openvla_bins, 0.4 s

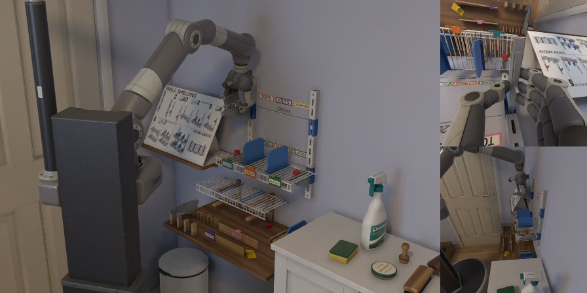R 74 -159 2272, -4 83 56, -71 -41 57, 8, tips 0 -17 175, 30 15 177, 0 14 177, -30 14 178. Base. Camera 1131, 0 -94 -34

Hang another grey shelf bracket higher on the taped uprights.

133 133 135 128 128 128 0 128 128 128 128 128 128 128 128 128 128 128 128 128 128 128
